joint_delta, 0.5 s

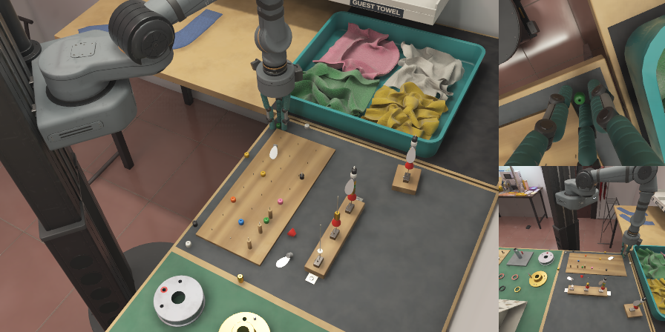R joints 13 -31 71 107 -1 2 47, 522 67 815, 0 0 -100, 49 87 0, 25. Torso joints 905. Base. Camera 185 -996 1908, 14 64 -75, 95 -31 -9

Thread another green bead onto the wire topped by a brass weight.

R500500500500500500500482
